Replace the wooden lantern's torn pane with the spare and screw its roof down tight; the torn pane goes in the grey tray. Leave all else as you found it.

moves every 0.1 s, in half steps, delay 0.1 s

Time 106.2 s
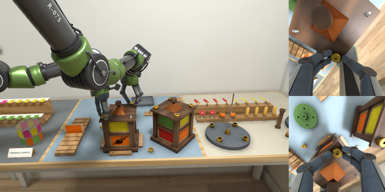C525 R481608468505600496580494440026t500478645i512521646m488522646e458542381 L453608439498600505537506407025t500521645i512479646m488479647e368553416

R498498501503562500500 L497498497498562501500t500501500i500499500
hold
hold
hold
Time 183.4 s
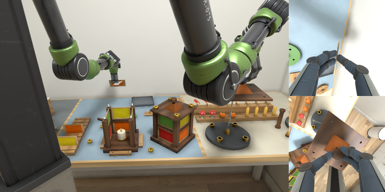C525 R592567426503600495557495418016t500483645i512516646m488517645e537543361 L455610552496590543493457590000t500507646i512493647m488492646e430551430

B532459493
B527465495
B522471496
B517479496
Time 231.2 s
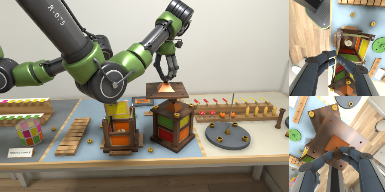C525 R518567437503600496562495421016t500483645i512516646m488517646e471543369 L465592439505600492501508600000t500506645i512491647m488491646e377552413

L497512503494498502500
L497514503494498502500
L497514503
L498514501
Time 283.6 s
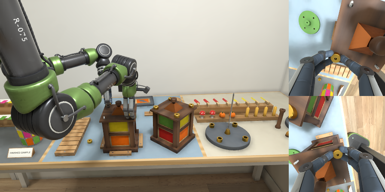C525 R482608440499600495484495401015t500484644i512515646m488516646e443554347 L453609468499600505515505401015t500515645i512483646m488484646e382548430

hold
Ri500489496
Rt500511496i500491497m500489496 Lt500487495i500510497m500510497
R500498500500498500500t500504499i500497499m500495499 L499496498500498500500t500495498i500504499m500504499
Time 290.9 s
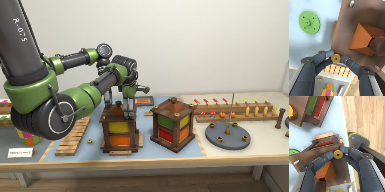C525 R482609440499600495484495401015t500484644i512516646m488517646e443554347 L453609468499600505515505401015t500516645i512484646m488484646e382548430

hold
hold
R500498500502498499500t500512496i500491497m500489496 L497496497500498500500t500488495i500511496m500509497
R500496500502488499500t500504499i500497499m500496499 L497496497497488500500t500496499i500504499m500503499
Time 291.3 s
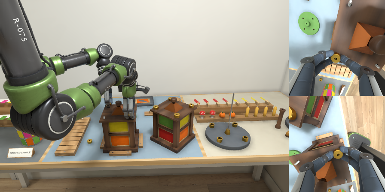C525 R482609440499600495483495402015t500484644i512516646m488517646e443554347 L453609468499600505513505401015t500516644i512484646m488484646e382548430

R500494500502448499500t500499500i500501500m500501500 L497494497497448500500t500501500i500499500m500499500
R498494501503404500500t500498500i500502500m500502500 L500494497499404498500t500502500i500498500m500498500
R496494501501368502500t500497500i500503500m500503500 L500494497499370498500t500503500i500497500m500497500
R494494502503350500500t500497500m500503500 L503494497499352498500t500503500i500497500
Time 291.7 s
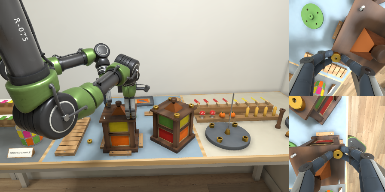C525 R482608440501600495513495401020t500482645i512518646m488519647e444554347 L453608468498600504542505409020t500518645i512482647m488481646e380549428

R493496501503344503500 L503496500499346498500
R494496500503342503500i500502500 L503498500500344497500i500498500
R496498498501342502500t500498500 L501500502502344499500t500502500m500499500
R496500495500350500500 L500502503502352499500m500499500
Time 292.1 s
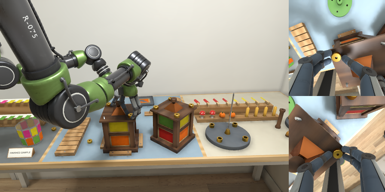C525 R481608440505600497582495443025t500479645i512521646m488522647e449552355 L453608468494600501595506470025t500521645i512479647m488479646e371552422

R496500495500392500500t500498500i500501500 L501500502502392499500i500499500m500499500
R496500495498438501500 L503498500502436499500
R497498497 Lt500501500
R499498498498490501500 L500498500502490499500m500499500
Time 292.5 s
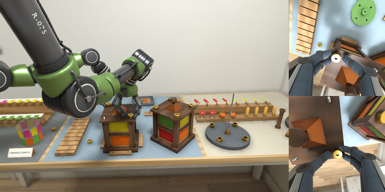C525 R481608439506600500600494496027t500477645i512522646m488522647e453550363 L453608468494600498596506526027t500523645i512478647m488478646e367553417

hold
hold
hold
Rt500503501i500496500m500495500 Lt500497500i500504500m500504500
R499500496500502500500t500504501i500495500 L497498497500502500500t500496500i500505500
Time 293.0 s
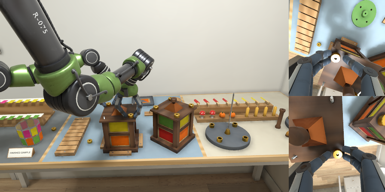C525 R481608439505600500600495499027t500477645i512522646m488522647e454550364 L454608469495600499596505528028t500523645i512478647m488478646e367553417

R499500496500504500500t500504500m500494500 L497498497500506500500t500496500i500505500m500504500
R499500496500506500500t500505500i500495500 Lt500496500i500505500m500504500
R497500497500516500500t500504498i500498499m500496498 L499500498500514500500t500496500m500504500
R497500500501552502500t500508497i500495498m500493497 L499500498499552498500t500498500i500503499m500501500
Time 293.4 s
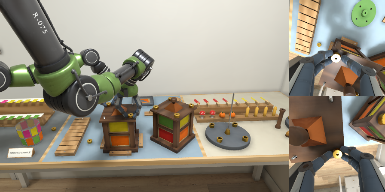C525 R481608439505600500600495497019t500481646i512517647m488517647e453550363 L453608468495600499596505526020t500519645i512482647m488482646e367553417

R497500500501596502500t500512495i500492497m500490496 L500500497500596497500t500494497i500506497m500504498
R498498501501630502500i500492497 L502500496500630497500t500489495i500510496m500508497
R498498501501646502500t500512495i500491497m500489496 L500500494499646496500t500488495m500508497
R500498503503652500500t500513495i500490497m500488496 L500498494497652497500t500488495m500508497
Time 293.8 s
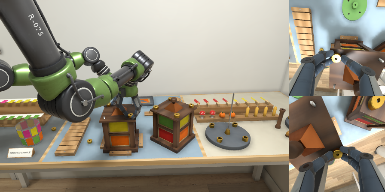C525 R481609439504600498591495458016t500483645i512516646m488516646e451551358 L453609468494600501599506487016t500518644i512484646m488484646e369553419

R500498503503654500500t500515494i500489496m500487495 L500498494497654497500t500487495i500511496m500510497
R501498502502656499500t500516494i500488496m500486495 L498498494499656498500t500488495i500510496m500508497
R503498500502648499500 L496498495500648500500t500490497i500508497m500507498
R501498502502608499500 L496498495500610500500t500489496i500510497m500508497
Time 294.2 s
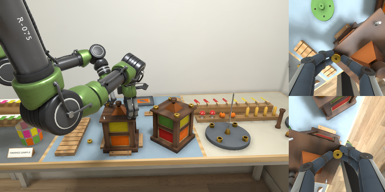C525 R482609440500600494520494402015t500483644i512515646m488516646e444554348 L453609468497600505549505413016t500517644i512484646m488484646e379549428

R501498502503562497500t500516493i500489496 Lt500487495i500511496m500510497
L497498497t500489495i500510496m500508497
Lt500491497i500509497m500507498
Lt500490496m500508497
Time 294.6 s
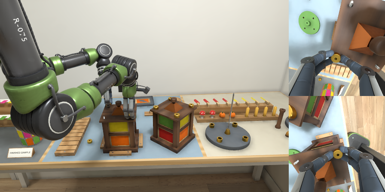C525 R482609440499600495484495401015t500484644i512515646m488516646e443554347 L453609468499600505514505401016t500516644i512484646m488484646e382548430

Lt500489496i500511496m500510497
Rt500511496i500491497m500489496 Lt500491497i500509497m500508498
R500496500500498500500t500504499i500497499m500496499 L497498497500498500500t500497499i500503499m500503499
R500496500500488500500t500499500i500501500m500501500 L497496497500488500500t500501500i500499500m500499500
R500494500502448499500t500498500i500502500m500502500 L497494497499448498500t500502500i500498500m500498500
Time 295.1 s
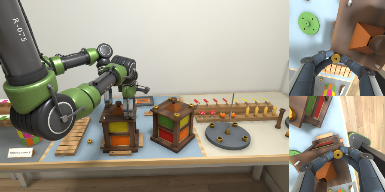C525 R482609440499600495483495402016t500484644i512516646m488517647e443554346 L453609467499600505513505401016t500517644i512483646m488483646e382548430

R497494500503402500500t500497500i500503500m500503500 L500494497499402498500t500503500i500497500m500497500
R497494500503368500500t500497500 L500494497499368498500
R493496501503352500500 L503496497499352498500
R493496501504346502500 L503496500499346498500t500501500i500498500m500499500
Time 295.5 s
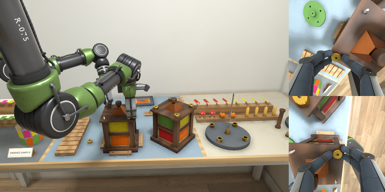C525 R482608440502600495532495405023t500480645i512520646m488520647e446553350 L453608467497600504559505420023t500520644i512480647m488480646e375551425

R494496500503344503500t500499500i500502500m500502500 L504498502499344498500t500502501m500499500
R496498498501342502500t500498501 L501500502502344499500t500502501m500499500
R497500497500350500500 L500502503502352499500t500502501i500499500m500499500
R496500495500390500500i500501500 L501500502502392499500m500499500
